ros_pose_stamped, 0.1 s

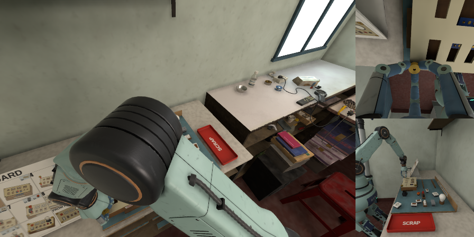R 284 399 80, 0 0 -100, -37 -93 0, 19, tips 0 -19 146, 14 9 145, -15 9 146. Base. Camera 49 180 732, 67 -26 -70, -36 -93 0
pose: {position: {x: 0.2842, y: 0.3991, z: 0.0796}, orientation: {x: -0.982, y: 0.188, z: 0.000, w: 0.001}}
gripper: {position: 0.0190}
thumb: {thumb_x: 0.0000, thumb_y: -0.0185, thumb_z: 0.1457}
index: {index_x: 0.0144, index_y: 0.0086, index_z: 0.1454}
middle: {middle_x: -0.0148, middle_y: 0.0087, middle_z: 0.1456}
base: {forward: 0.0000, left: 0.0000, turn_left: 0.000}

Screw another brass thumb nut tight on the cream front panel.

pose: {position: {x: 0.2843, y: 0.3991, z: 0.0796}, orientation: {x: -0.984, y: 0.177, z: 0.000, w: 0.001}}
gripper: {position: 0.0213}
thumb: {thumb_x: 0.0000, thumb_y: -0.0205, thumb_z: 0.1457}
index: {index_x: 0.0165, index_y: 0.0102, index_z: 0.1454}
middle: {middle_x: -0.0169, middle_y: 0.0092, middle_z: 0.1456}
base: {forward: 0.0000, left: -0.0001, turn_left: 0.000}
